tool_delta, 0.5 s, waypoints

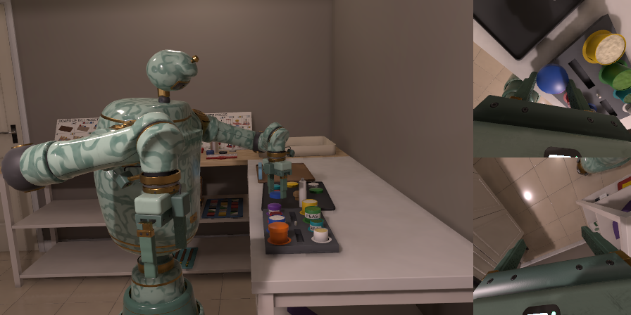R -136 297 661, 1 100 -1, 27 1 96, 110. L 130 397 1377, 0 100 1, 55 1 -84, 58. Base. Camera 490, -1 19 98, 100 4 0

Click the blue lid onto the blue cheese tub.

R500500500500500500500 L409609484499500500490 B500500500
